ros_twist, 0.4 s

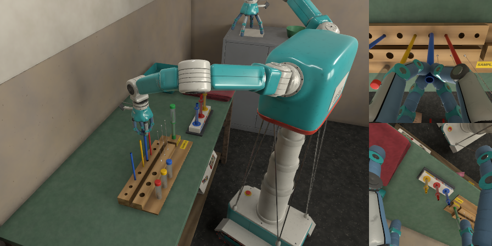R 359 -110 477, 0 0 -100, -19 98 0, 126, tips 0 -73 123, 72 0 123, 0 72 123, -72 0 123. L 443 540 202, -1 0 -100, 91 -42 -1, 4, tips 0 8 123, 9 0 123, 0 -10 124, -9 0 123. Base. Camera -255 1131 903, 51 -63 -59, -78 -63 -1

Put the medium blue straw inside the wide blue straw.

right_twist: {linear: {x: 0.000, y: 0.000, z: 0.000}, angular: {x: 0.00, y: 0.00, z: 0.00}}
right_gripper: {position: 0.126}
right_thumb: {thumb_x: 0.000, thumb_y: 0.000, thumb_z: 0.000}
right_index: {index_x: 0.000, index_y: 0.000, index_z: 0.000}
right_middle: {middle_x: 0.000, middle_y: 0.000, middle_z: 0.000}
right_ring: {ring_x: 0.000, ring_y: 0.000, ring_z: 0.000}
left_twist: {linear: {x: 0.001, y: -0.007, z: 0.209}, angular: {x: 0.00, y: 0.00, z: 0.00}}
left_gripper: {position: 0.000}
left_thumb: {thumb_x: 0.000, thumb_y: 0.000, thumb_z: 0.000}
left_index: {index_x: 0.000, index_y: 0.000, index_z: 0.000}
left_middle: {middle_x: 0.000, middle_y: 0.000, middle_z: 0.000}
left_ring: {ring_x: 0.000, ring_y: 0.000, ring_z: 0.000}
cmd_vel: {linear: {x: 0.000, y: 0.000}, angular: {z: 0.000}}
